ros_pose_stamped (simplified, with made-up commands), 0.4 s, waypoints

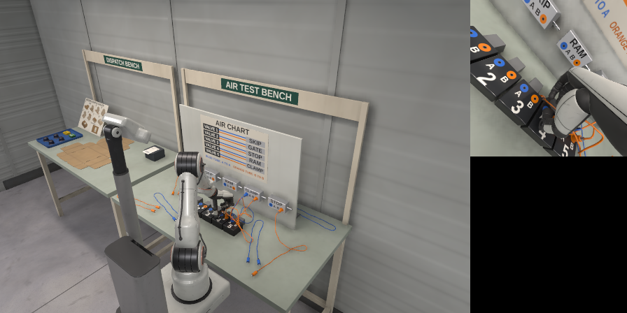R 567 286 898, 1 -14 -99, 99 17 -1, 14, tips 24 42 155, 24 93 157, 8 62 105, -14 57 93, -30 55 85. Base. Camera -537 -763 2063, 67 57 -46, 64 -77 -2
pose: {position: {x: 0.5668, y: 0.2857, z: 0.8979}, orientation: {x: 0.643, y: 0.762, z: -0.050, w: 0.051}}
gripper: {position: 0.0142}
thumb: {thumb_x: 0.0241, thumb_y: 0.0417, thumb_z: 0.1547}
index: {index_x: 0.0243, index_y: 0.0929, index_z: 0.1566}
middle: {middle_x: 0.0084, middle_y: 0.0615, middle_z: 0.1050}
ring: {ring_x: -0.0140, ring_y: 0.0571, ring_z: 0.0935}
little: {little_x: -0.0305, little_y: 0.0554, little_z: 0.0846}
base: {forward: 0.0000, left: 0.0000, turn_left: 0.000}

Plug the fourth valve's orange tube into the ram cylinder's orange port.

pose: {position: {x: 0.5711, y: 0.2814, z: 0.8940}, orientation: {x: 0.643, y: 0.762, z: -0.049, w: 0.052}}
gripper: {position: 0.0141}
thumb: {thumb_x: 0.0240, thumb_y: 0.0418, thumb_z: 0.1547}
index: {index_x: 0.0243, index_y: 0.0919, index_z: 0.1566}
middle: {middle_x: 0.0083, middle_y: 0.0617, middle_z: 0.1053}
ring: {ring_x: -0.0141, ring_y: 0.0570, ring_z: 0.0935}
little: {little_x: -0.0302, little_y: 0.0554, little_z: 0.0844}
base: {forward: 0.0001, left: 0.0001, turn_left: 0.000}
